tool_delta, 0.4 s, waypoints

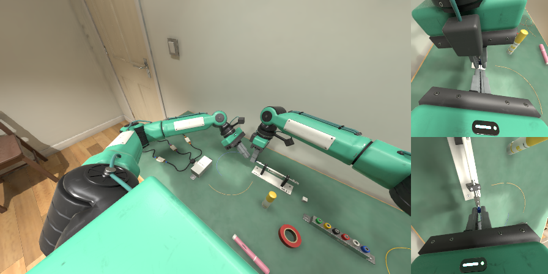R 216 490 386, -18 96 -22, -60 -28 -74, 8. L 188 488 409, 62 57 -53, -65 0 -76, 1. Base. Camera 555, 0 68 74, 100 0 0

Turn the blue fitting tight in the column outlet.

R500503501557500500499 L499500500500500500504 B500500500
